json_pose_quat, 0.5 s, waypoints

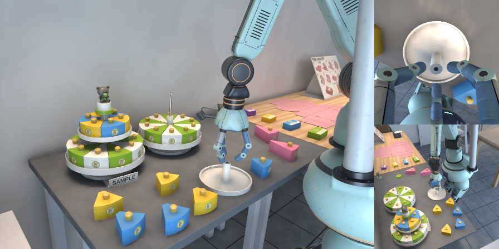R 233 204 88, 0 0 -100, 8 -100 0, 40, tips 0 -28 146, 24 14 146, -24 14 146. Base. Camera -232 819 455, 68 -65 -34, -67 -74 5
{"arm": {"position": [0.233, 0.204, 0.088], "rotation": [0.000, 0.999, 0.038, -0.002], "gripper": 0.040, "thumb": [0.000, -0.028, 0.146], "index": [0.024, 0.014, 0.146], "middle": [-0.024, 0.014, 0.146]}, "base": [0.000, 0.000, 0.000]}

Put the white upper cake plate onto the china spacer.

{"arm": {"position": [0.234, 0.206, 0.060], "gripper": 0.026, "thumb": [0.000, -0.021, 0.145], "index": [0.018, 0.011, 0.145], "middle": [-0.016, 0.009, 0.144]}}
